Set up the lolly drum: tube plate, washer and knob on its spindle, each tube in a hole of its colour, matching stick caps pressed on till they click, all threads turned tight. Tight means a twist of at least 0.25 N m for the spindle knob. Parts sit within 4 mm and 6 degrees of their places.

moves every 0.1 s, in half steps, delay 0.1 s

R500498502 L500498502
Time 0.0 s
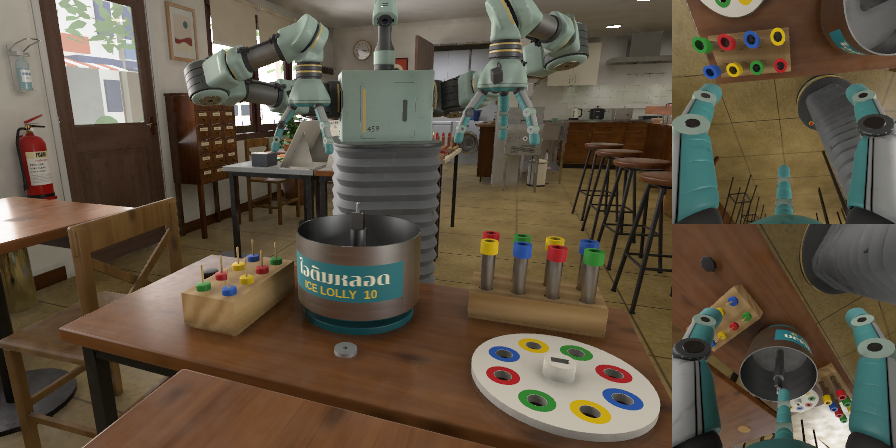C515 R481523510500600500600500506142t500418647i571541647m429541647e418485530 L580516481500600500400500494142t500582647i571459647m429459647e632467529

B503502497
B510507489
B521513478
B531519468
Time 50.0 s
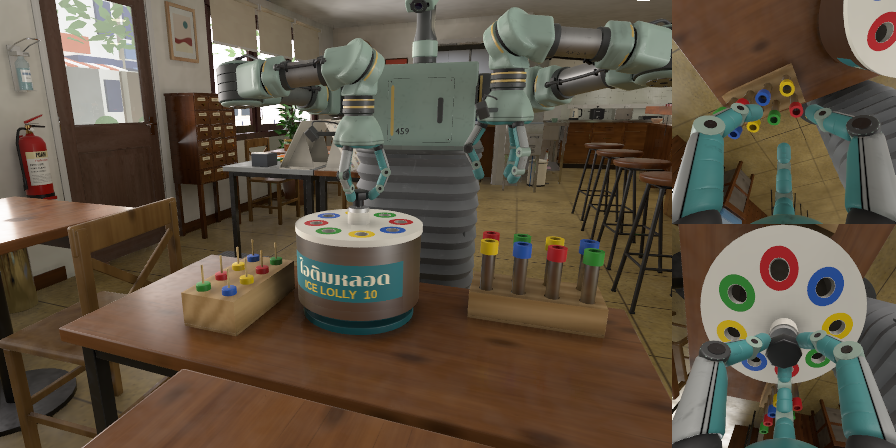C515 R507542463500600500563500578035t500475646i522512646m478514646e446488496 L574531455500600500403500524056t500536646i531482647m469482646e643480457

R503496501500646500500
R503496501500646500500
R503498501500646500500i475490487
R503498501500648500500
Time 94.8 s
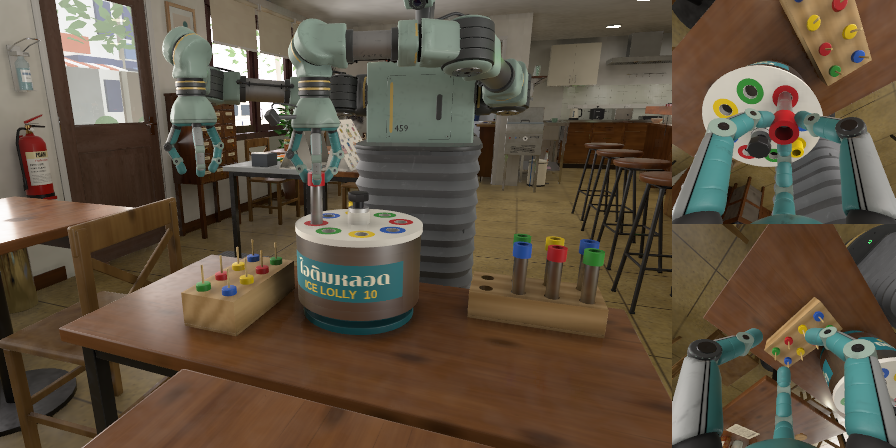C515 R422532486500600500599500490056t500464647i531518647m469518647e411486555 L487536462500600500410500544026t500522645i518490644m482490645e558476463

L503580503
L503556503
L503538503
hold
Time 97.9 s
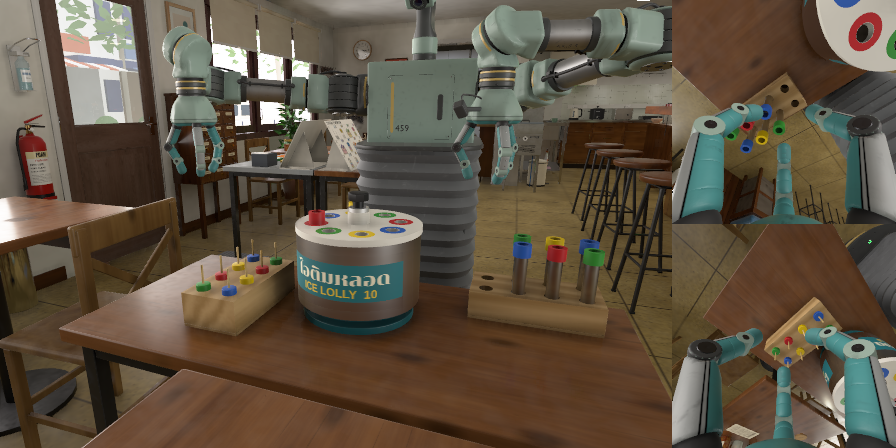C515 R422532486500600500599499490056t500464647i531518647m469518647e411486556 L571532452499600500410500544057t500536646i531482647m468482647e641475457

L576612494
L543600498
L520578500
L507546501
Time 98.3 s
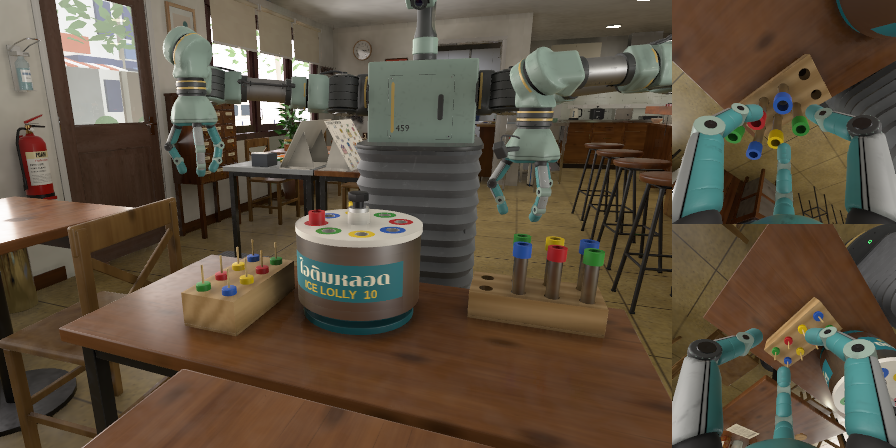C515 R422532486500600500599500490056t500464647i531518647m469518647e411486555 L585550450500600500410500544057t500536646i531482647m468482647e655485462

L503522503
hold
hold
hold
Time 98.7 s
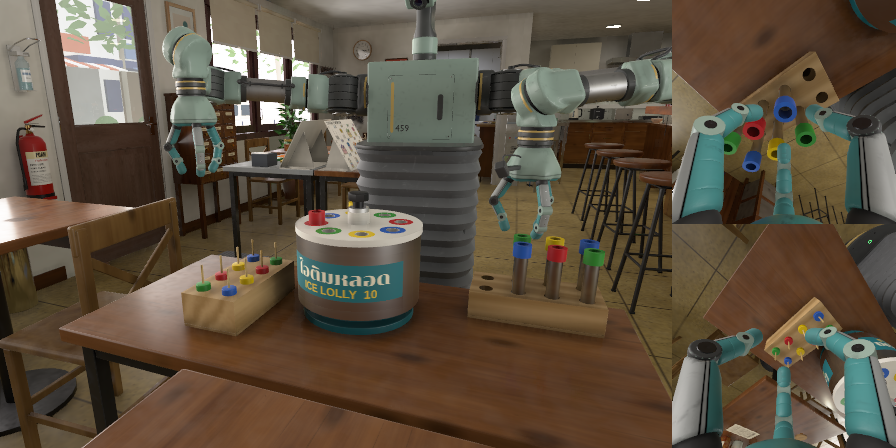C515 R422532486500600500599500490056t500464647i531518647m469518647e411486555 L586556450500600500410500544057t500536646i531482647m468482647e655489462

hold
hold
L498498501
hold
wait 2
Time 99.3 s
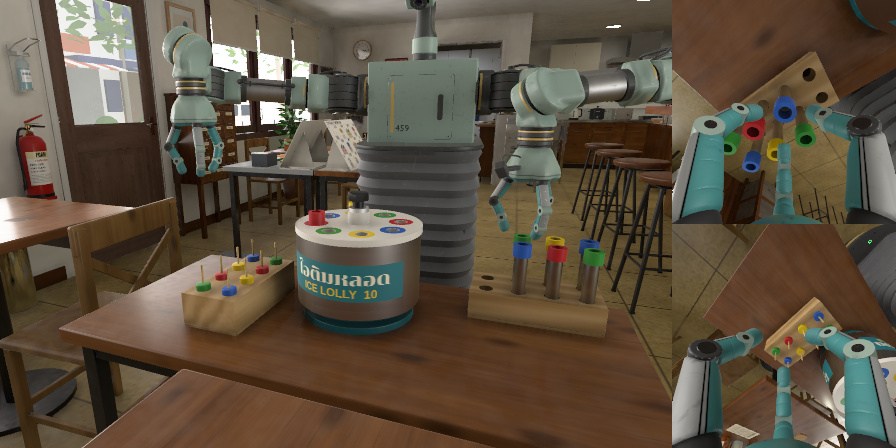C515 R422532486500600500599500490056t500464647i531518647m469518647e411486555 L586556450500600500410500544057t500536646i531482647m468482647e655489462

hold
L498520501t500496500i495503500m504502500
L496542502
L498556501t500496500m504502500
L500554500i499500500m501501500
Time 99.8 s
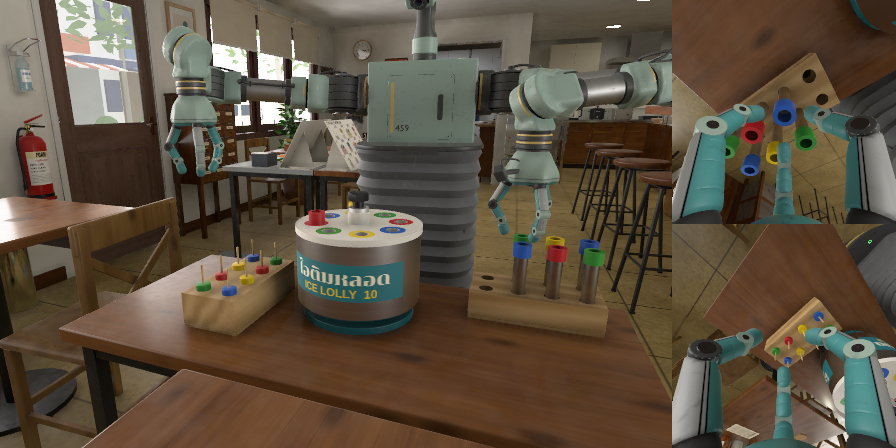C515 R422532486500600500599500490056t500464647i531518647m469518647e411486555 L585559450500600500410500544051t500534646i528484647m471483647e654490462

L501536502t500496499i494503498m506503498
Lt500498500i499501500m502501500
Lt500496499i494504498m506504498
Lt500500501i502499501m500500501
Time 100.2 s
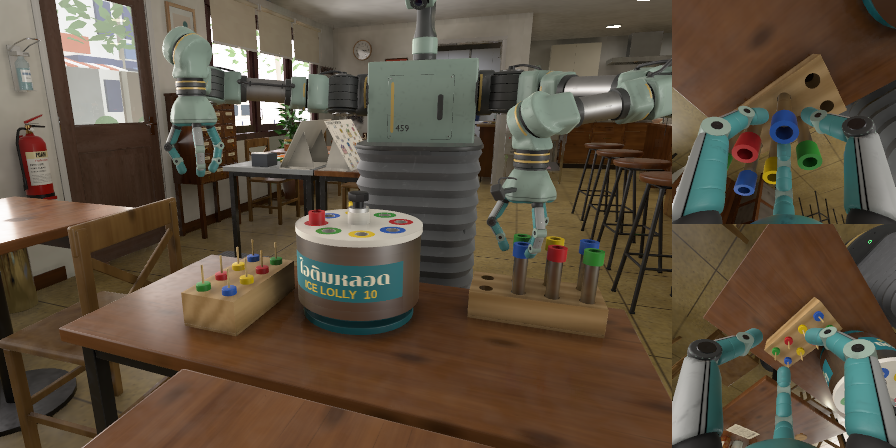C515 R422532486500600500599500490056t500464647i531518647m469518647e411486555 L585566450500600500410500544042t500530646i524486646m475485646e654494461

Lt500496499i494503498m506503498
Lt500501501i503498501m498499501
L503498501t500493501i497502501m505503501
Lt500491501m506504502
Lt500495500m503502501
Lt500495500i495503500m505503500
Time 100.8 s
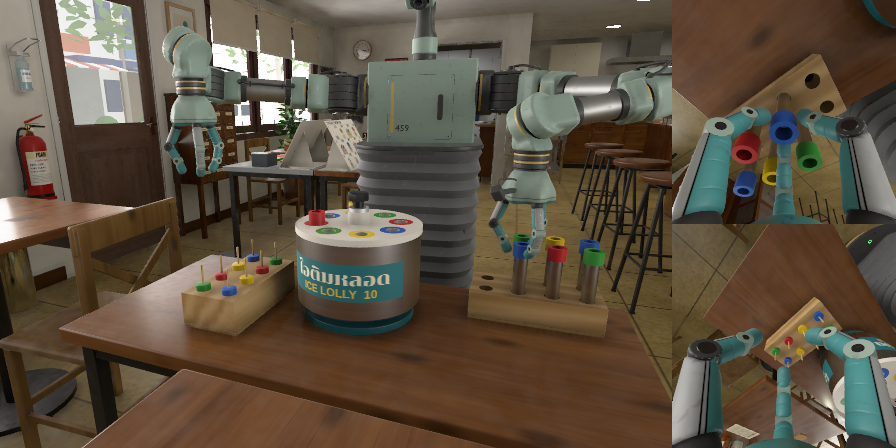C515 R422532486500600500599500490056t500464647i531518647m469518647e411486555 L585566450500600500410500544032t500524647i522488647m479488647e654494461

Lt500497499i497502499m504502499
Lt500493497i492504496m509505496
Lt500490495i488507494m513507493
Lt500489495i486508493m515508492
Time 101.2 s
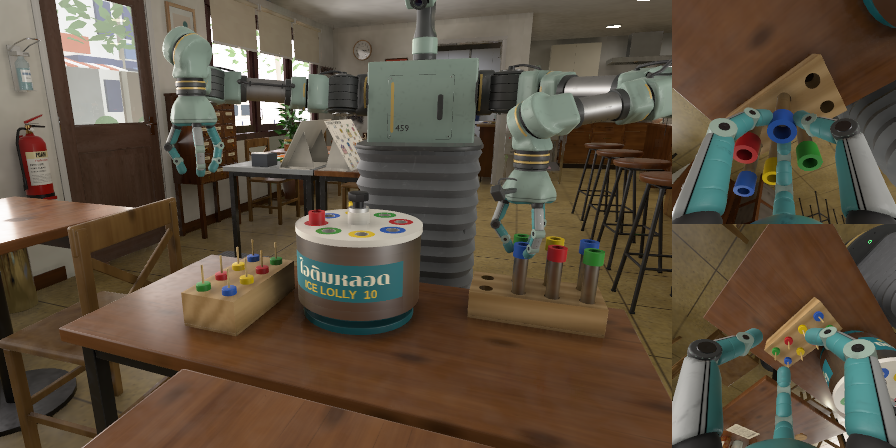C515 R422532486500600500599500490056t500464647i531518647m469518647e411486555 L585566450500600500410500544027t500520647i520488647m482490647e654494461

L501484502m514508493
L501460502
L501424502
L501386502500498500500
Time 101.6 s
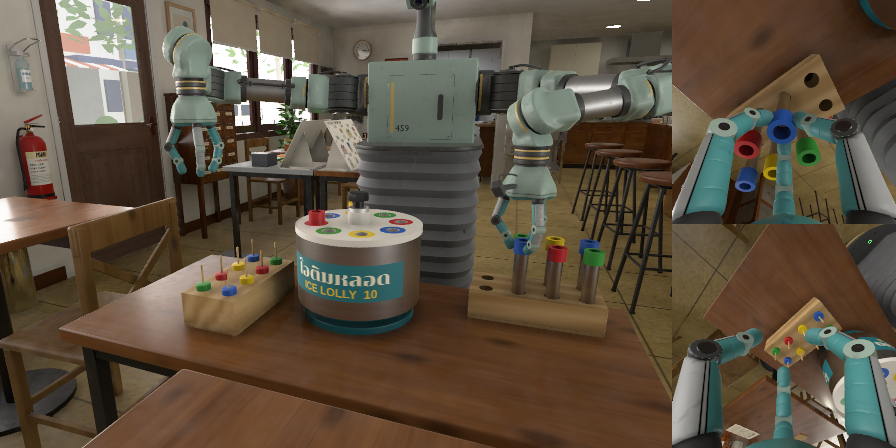C515 R422532486500600500599500490056t500464647i531518647m469518647e411486555 L585563450500600500410500544026t500520646i520489646m482490646e654493461

L495356502500496500500
L487336506500494500500t500489496i486508493m514508493
L472332511502492499500t500488495i484510492m516509492
L456332515502490499500t500486494i482511490m518510490
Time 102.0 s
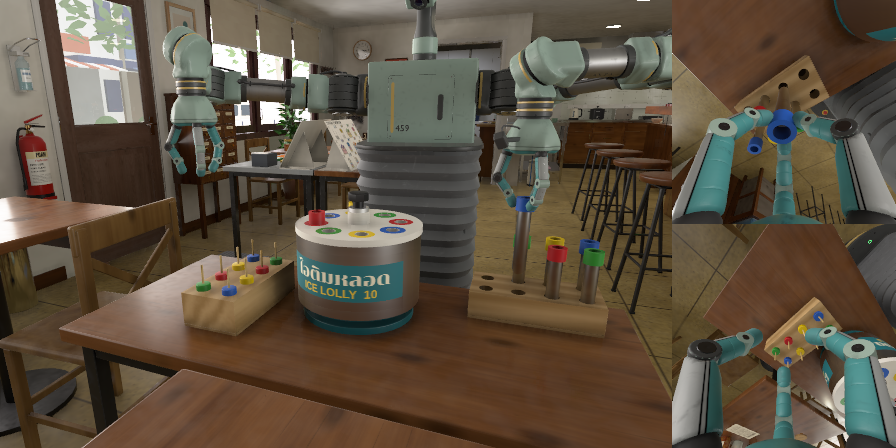C515 R422532486500600500599500490056t500464647i531518647m469518647e411486555 L584540450500600499409500542026t500520646i520489646m482490646e654482462

L434342524502490499500t500485493i481511490m519510489
L410356530500490500500
L388378538500490500500m519510490
L366402544500490500500
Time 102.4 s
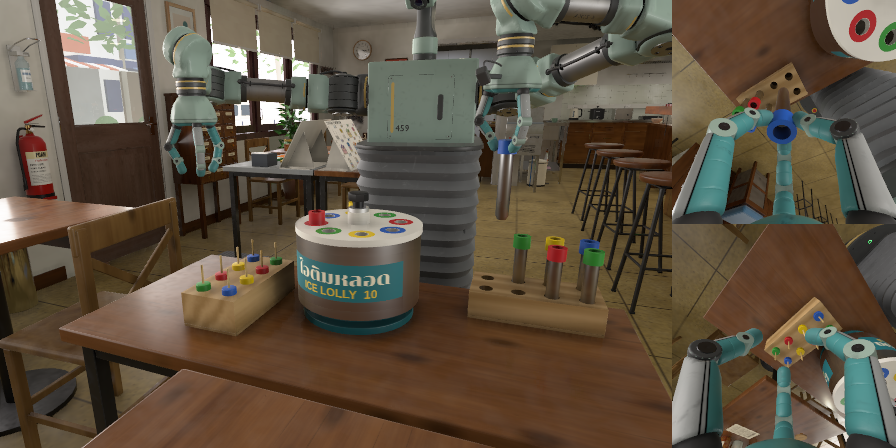C515 R422532486500600500599500490056t500464647i531518647m469518647e411486555 L572515453500600500407500536025t500519646i520489646m483490646e644466460

L352426548500488500500
L343450550500488500500
L339470552500490500500
L335486553501490502500
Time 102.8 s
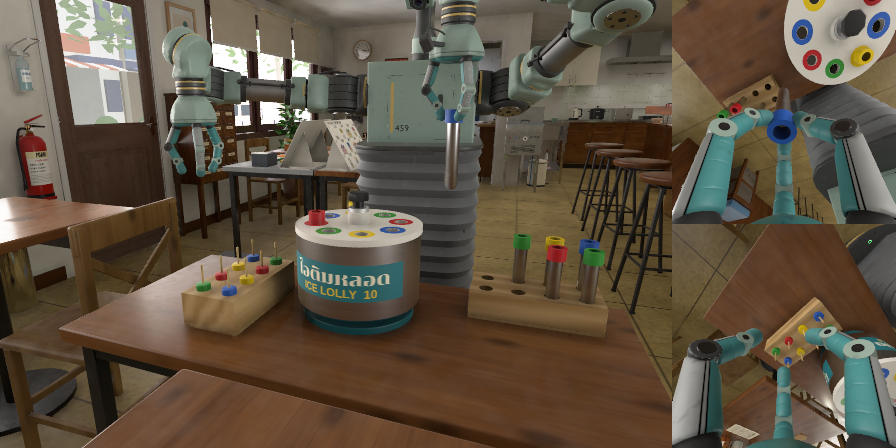C515 R422532486500600500599500490056t500464647i531518647m469518647e411486555 L548503461501600500405501530025t500519646i520489646m483490646e620456457

L335494553501490502500
L335498553499490503500
L335504553499490503500e331508533
L338514554499490503500e333516543
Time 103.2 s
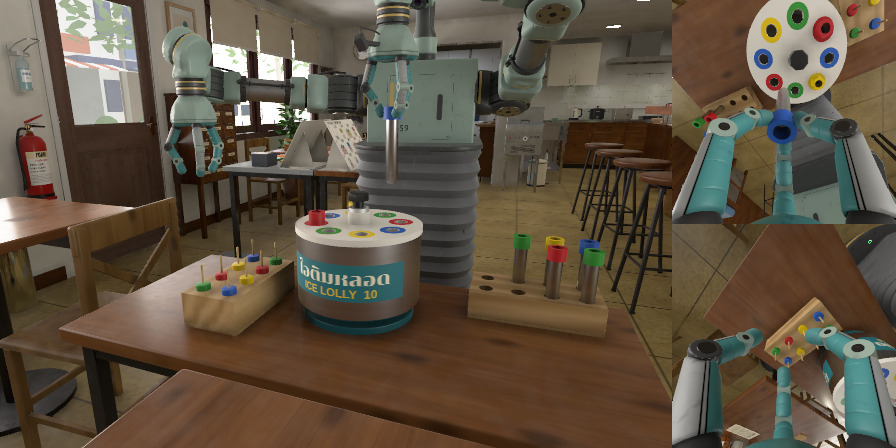C515 R422532486500600500599500490056t500464647i531518647m469518647e411486555 L520502469501600500403501525025t500519646i520489646m483490646e592453458

L355534549499490503500e350532542
L383560538498490501500
L422574527498492501500
L460574514
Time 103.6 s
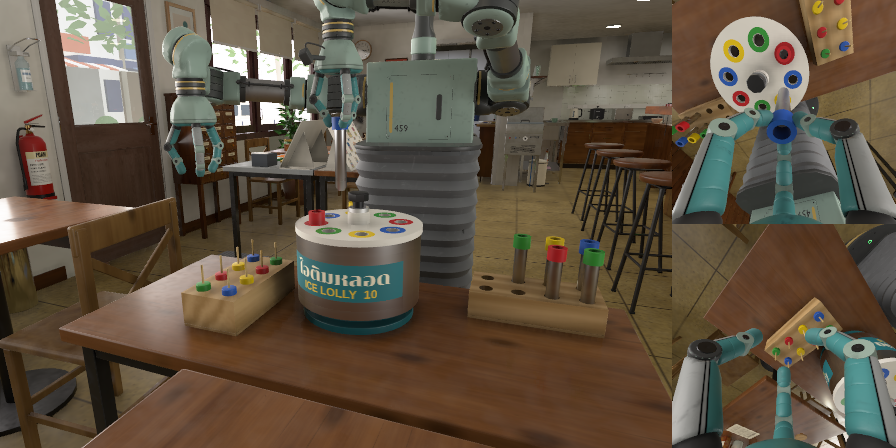C515 R421532487500600500599499490056t500464647i531518647m469518647e411486555 L496509476501600500402501519025t500519646i520489646m483490646e568457465

L485554507
L499532503
Lt500490496i487508494m513506494
L503502503501500502500
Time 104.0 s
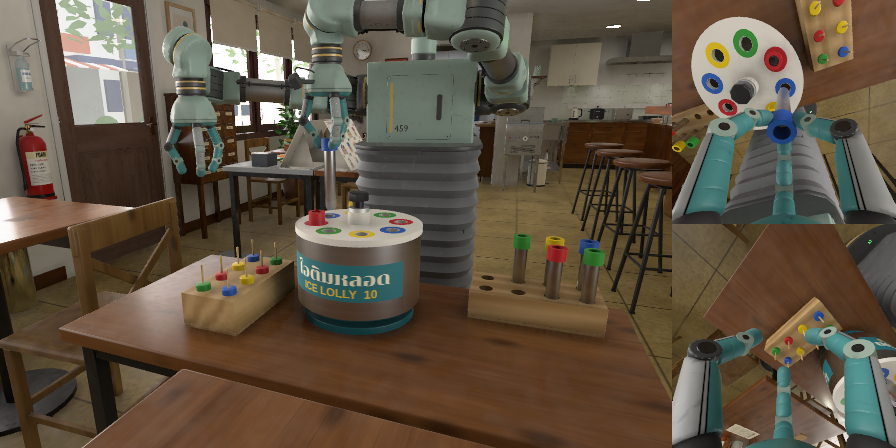C515 R422532486500600500599500490056t500464647i531518647m469518647e411486555 L493518477500600500402500518025t500519646i520489646m483490646e562464465

hold
Li486508493
hold
hold
hold
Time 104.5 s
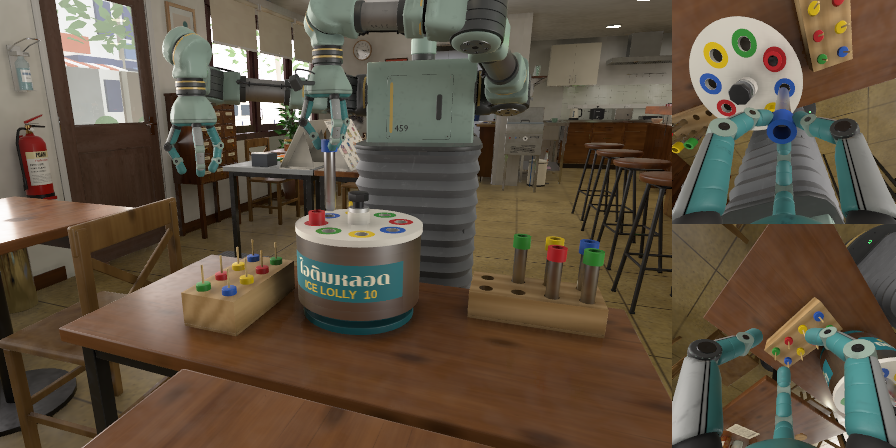C515 R422532486500600500599500490056t500464647i531518647m469518647e411486555 L493518477500600500402500518025t500520646i520489646m483490646e562464464

L505496502
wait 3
L501512502
L498526501
L498542501
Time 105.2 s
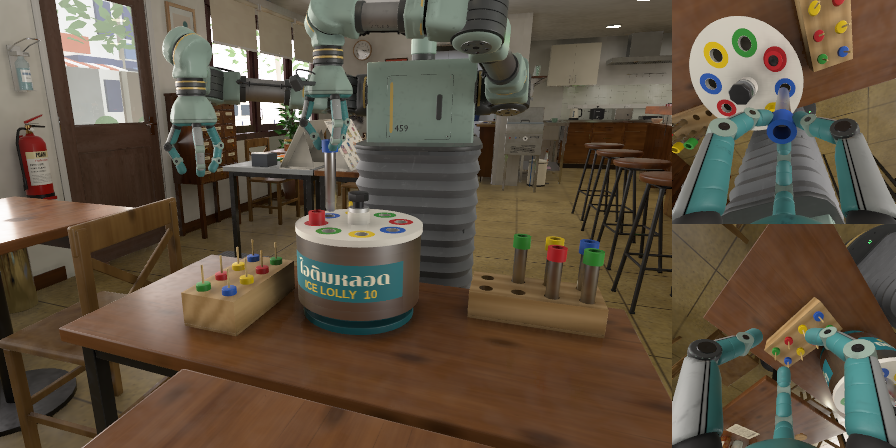C515 R422532486500600500599500490056t500464647i531518647m469518647e411486555 L493519477500600500402500518025t500520646i520489646m483490646e562464464

L499552503
L502570504
L502588505
L504602505
